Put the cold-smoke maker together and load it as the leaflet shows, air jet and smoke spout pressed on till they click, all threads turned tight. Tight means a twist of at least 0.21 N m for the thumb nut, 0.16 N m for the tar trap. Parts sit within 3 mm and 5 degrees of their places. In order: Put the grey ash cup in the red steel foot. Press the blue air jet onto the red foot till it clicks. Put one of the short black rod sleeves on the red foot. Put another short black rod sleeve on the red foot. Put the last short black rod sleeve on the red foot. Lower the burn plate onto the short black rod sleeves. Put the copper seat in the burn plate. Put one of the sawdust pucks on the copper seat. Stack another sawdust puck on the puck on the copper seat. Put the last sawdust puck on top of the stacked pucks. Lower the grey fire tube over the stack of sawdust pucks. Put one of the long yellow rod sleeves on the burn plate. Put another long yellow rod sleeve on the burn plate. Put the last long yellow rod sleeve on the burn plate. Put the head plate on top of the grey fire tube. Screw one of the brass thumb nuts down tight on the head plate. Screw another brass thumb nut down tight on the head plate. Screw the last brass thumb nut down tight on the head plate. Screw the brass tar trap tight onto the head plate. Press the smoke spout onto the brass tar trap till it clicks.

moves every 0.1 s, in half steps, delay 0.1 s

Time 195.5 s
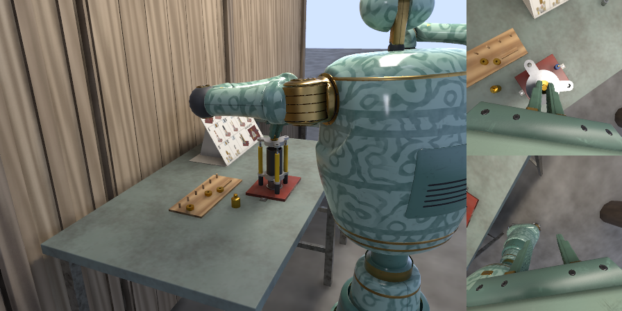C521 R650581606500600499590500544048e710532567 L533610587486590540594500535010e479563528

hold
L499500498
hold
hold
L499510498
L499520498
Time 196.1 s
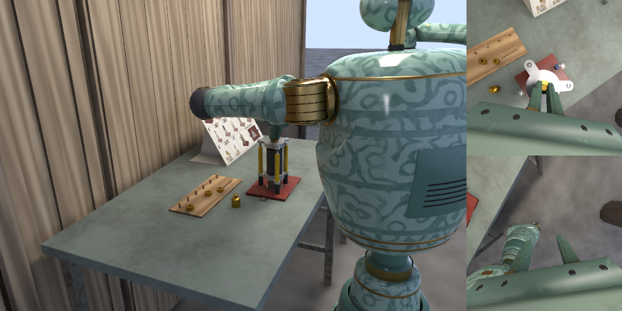C521 R650581606500600499590500544048e710532567 L533611587486590540594500534010e479563528

L500520500
L502516499
L501510497
hold
hold
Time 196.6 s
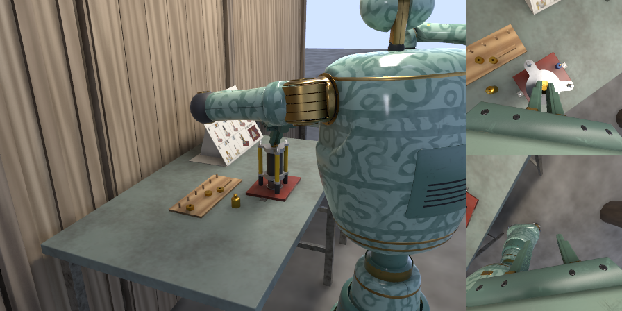C521 R650581606500600499590500544048e710532567 L533615587485590541594500535010e479566527

L500502500500500500510
L500502500500500500509
hold
hold
hold
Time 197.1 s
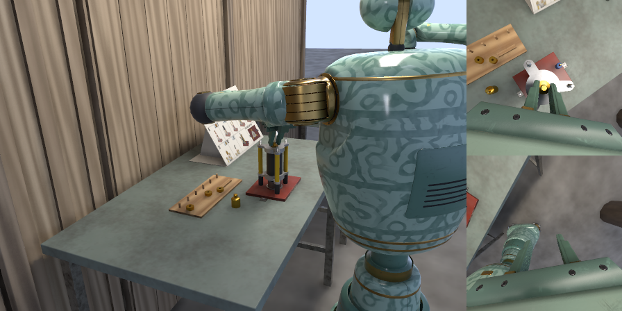C521 R650581606500600499590500544048e710532567 L533616587486590541594500534019e479567527

hold
L499482498
L495464498497498499500
L481462497495486498500
L463470495491472495500
L439482492485454491500
